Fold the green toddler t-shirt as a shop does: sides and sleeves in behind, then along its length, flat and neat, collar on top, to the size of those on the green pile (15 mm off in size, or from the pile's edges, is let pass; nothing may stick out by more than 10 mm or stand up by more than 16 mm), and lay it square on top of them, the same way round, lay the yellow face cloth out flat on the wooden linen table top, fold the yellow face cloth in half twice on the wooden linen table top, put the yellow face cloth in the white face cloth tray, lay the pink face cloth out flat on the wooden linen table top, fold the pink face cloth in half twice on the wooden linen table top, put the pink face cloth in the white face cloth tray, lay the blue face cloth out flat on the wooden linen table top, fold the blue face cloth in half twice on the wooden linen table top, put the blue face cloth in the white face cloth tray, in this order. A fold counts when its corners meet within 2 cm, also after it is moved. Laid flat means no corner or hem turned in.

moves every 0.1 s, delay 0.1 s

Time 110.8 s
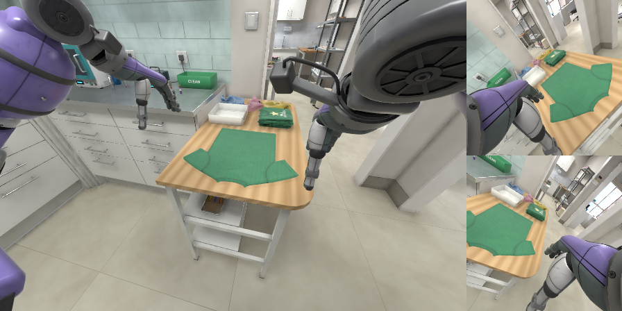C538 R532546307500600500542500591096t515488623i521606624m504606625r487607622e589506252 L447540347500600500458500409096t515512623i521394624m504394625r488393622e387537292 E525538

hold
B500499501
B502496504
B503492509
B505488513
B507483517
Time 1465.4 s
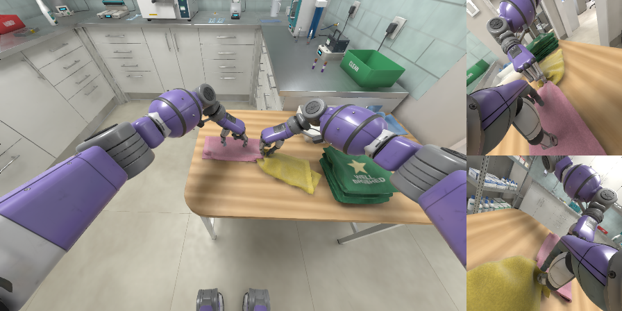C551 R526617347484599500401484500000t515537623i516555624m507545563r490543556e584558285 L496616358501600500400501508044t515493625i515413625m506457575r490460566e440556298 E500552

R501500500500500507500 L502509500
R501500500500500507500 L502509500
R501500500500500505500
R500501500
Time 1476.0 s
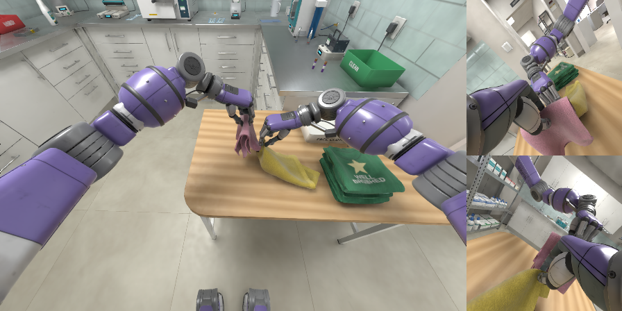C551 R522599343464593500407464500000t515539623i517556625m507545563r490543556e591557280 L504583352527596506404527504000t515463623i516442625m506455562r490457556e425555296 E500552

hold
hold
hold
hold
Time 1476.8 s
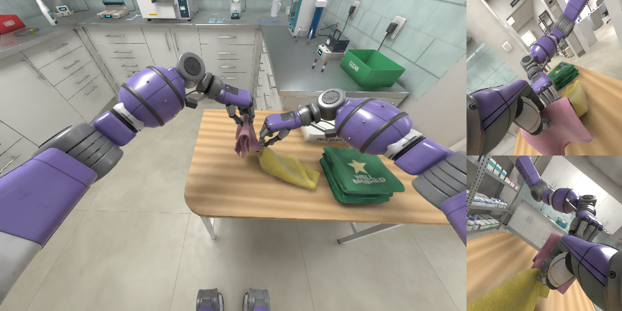C551 R522599343464593500407464500000t515539623i517556625m507545563r490543556e591557280 L504583352527596506404527504000t515463623i516442625m506455562r490457556e425555296 E500552

hold
hold
R501503500 L500506500500500499500
R503506499 L501512499
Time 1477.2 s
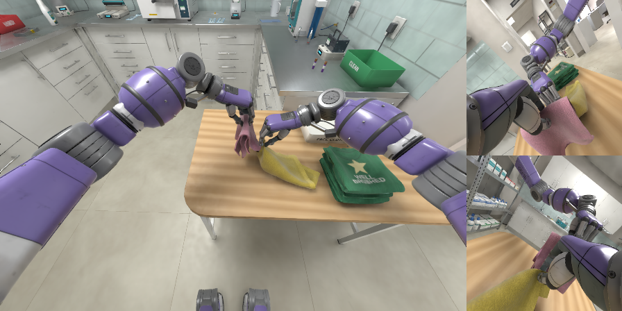C551 R522599343464593500407464500000t515539623i517556625m507545563r490543556e591557280 L504583352527596506404527504000t515463623i516442625m506455562r490457556e425555296 E500552

R503509499 L501516499
R503509499 L501514499500500499500
R502508499 L501515499
R502507499e500499500 L500514499500499499500
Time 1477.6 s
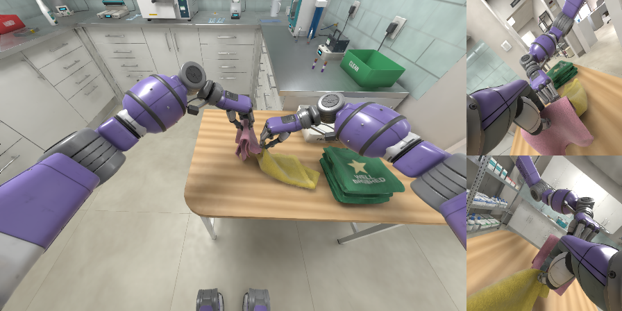C551 R523602343464593500407464501000t515539623i517556625m507545563r490543556e591558279 L505588352529596506404528504000t515463623i516442625m506455562r490457555e425558295 E500552

R498506499 L496511500500499498500
R494504499 L490509500
R491503499 L487508500501500497500
R491502499 L486508500
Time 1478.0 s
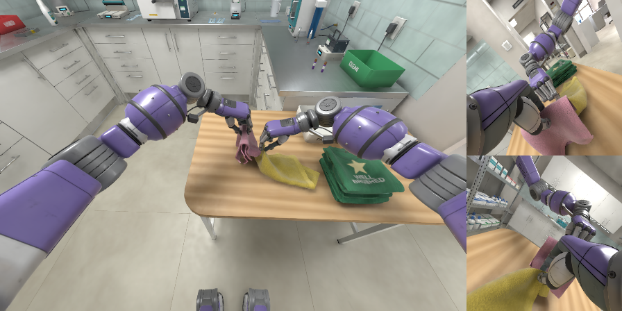C551 R522605342464593500407464500000t515539623i517556625m507545563r490543556e590558279 L503593352531595506405530503000t515463623i516442625m506455562r490457556e424561293 E500552

R491503499 L487508500501500498500
R491503499 L488507500500500497500
R490503500 L487508499500500497500
R490503500 L487508500500500498500
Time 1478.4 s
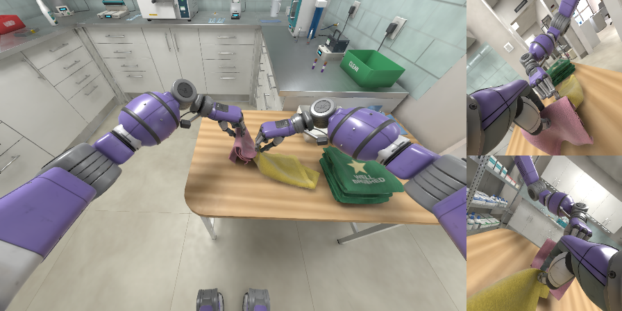C551 R518606342464593500407464500000t515539623i517556625m507545563r490543556e589559280 L498596352534594507406534503000t515463623i516441625m506455562r490457555e421564290 E500552

R490503500 L488509500501500497500
R491502499500500499500 L488510500
R491502499 L487512500500499497500e492504494
R491502500 L487511500500499497500
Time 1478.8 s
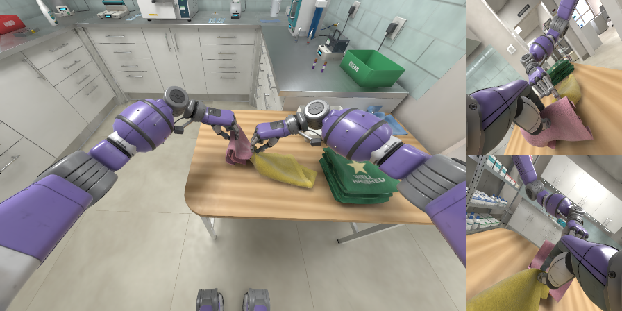C551 R514607342464593500407464500000t515539623i517556625m507545563r490543556e587560281 L493600352537592508407537504000t515463623i516441625m506455562r490457555e418566288 E500552

R491503500 L487511500500500497500
R491502500500500499500 L487511500501500497500
R491502500 L487512500501500497500
R491502501 L487511500500500497500
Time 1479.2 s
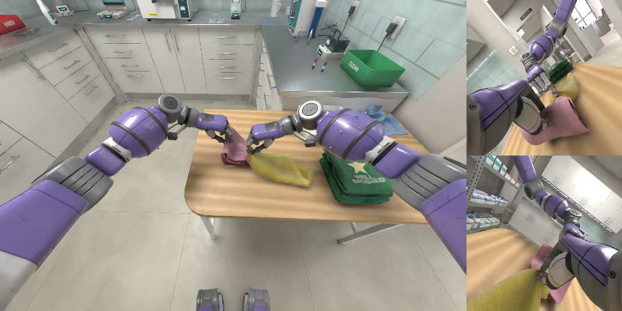C551 R511608342465594500406465500000t515539623i517556625m507545563r490543556e585561282 L488604352541591508409541503000t515463623i516441625m506455562r490457555e416568285 E500552

R491503500 L489510499500500497500
R491503500500500499500 L490509500500500497500
R491502500 L489510500500500498500
R491502500 L489510500500500498500
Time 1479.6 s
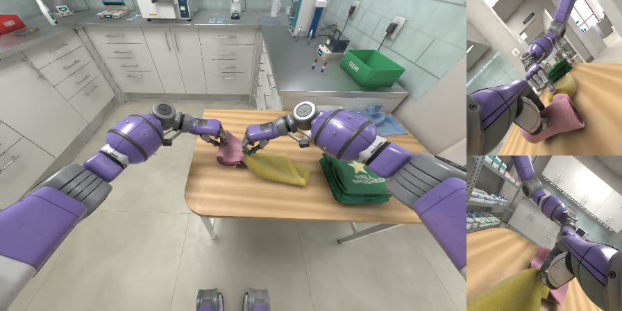C551 R506609342466594500406466500000t515539623i517556625m507545563r490543556e582562284 L483609352546589509411546503000t515463623i516441625m506455562r490457555e415571283 E500552

R492502500 L490509500500500497500
R492502500 L490509500500500497500
R492502500500500499500e496497504 L490509500500500498500
R491503500 L489509500500500498500
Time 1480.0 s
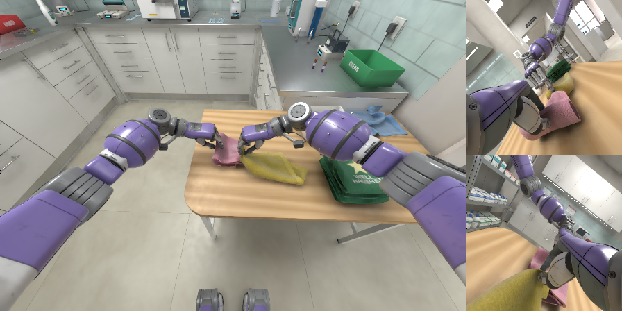C551 R503609342467594500406467500000t515539623i517556625m507545563r490543556e581562284 L479612352549587509413549503000t515463623i516441625m506455562r490457555e416572282 E500552

R491502500 L490508499500500498500
R492503500500500499500 L491507499500500498500
R493502500 L492505500
R493502500 L491505501500500499500
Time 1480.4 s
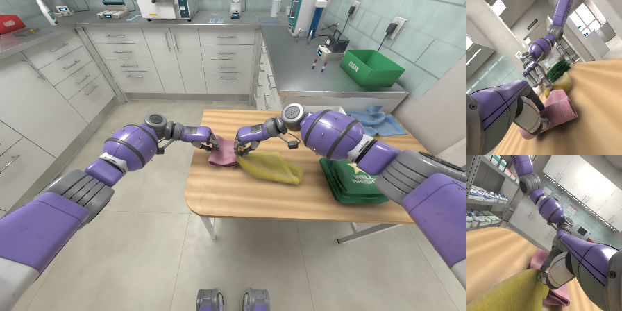C551 R500611342468595500405468500000t515539623i517556625m507545563r490543556e579562286 L475616351551586509414551503000t515463623i516441625m506455562r490457555e416573282 E500552

R493502500 L492505501500500498500
R493502500500500499500 L492505500
R495502500
L498501500
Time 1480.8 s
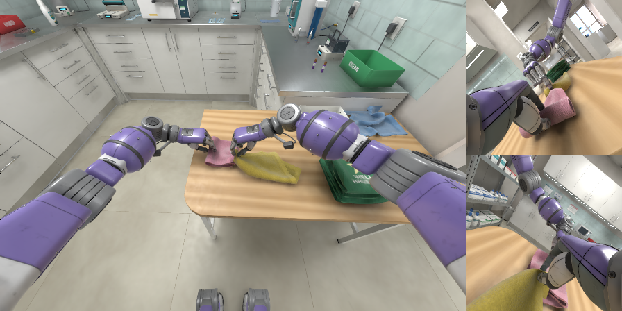C551 R497612342469595500405469500000t515539623i517556625m507545563r490543556e577562287 L471618352553584509415553503000t515463623i516441625m506455562r490457555e417573282 E500552

R500500500
hold
R500500500
R500502500
R501505500500500499500
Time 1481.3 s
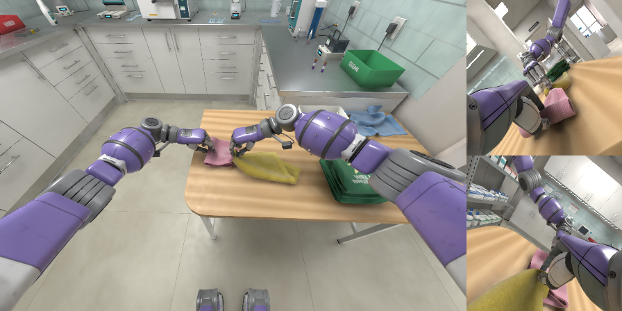C551 R497612342469595500405469500000t515539623i517556625m507545563r490543556e577562287 L471618352553584509415553503000t515463623i516441625m506455562r490457555e417573282 E500552

R501506500500500498500
R501506500500500497500
R500505500
R500505500
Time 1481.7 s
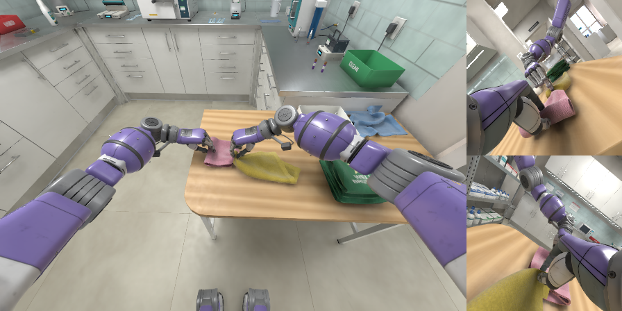C551 R497614342472596500404472500000t515539623i517556625m507545563r490543556e576562287 L471618352553585509415553503000t515463623i516441625m506455562r490457555e417573282 E500552

R500505500500500499500
R500505500
R499504500501500499500
R500505500500500499500
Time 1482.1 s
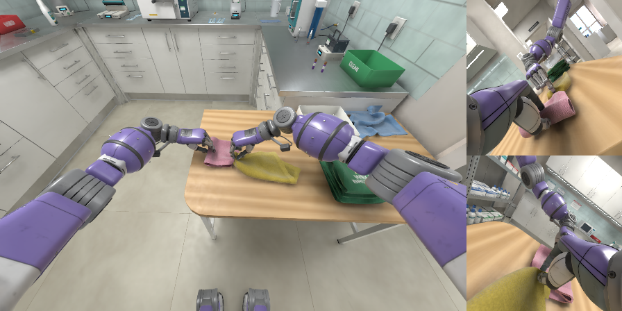C551 R497616342473596500404473500000t515539623i517556625m507545563r490543556e576563287 L471618352553585509415553503000t515463623i516441625m506455562r490457555e417573282 E500552

R500504500500500499500
hold
hold
hold
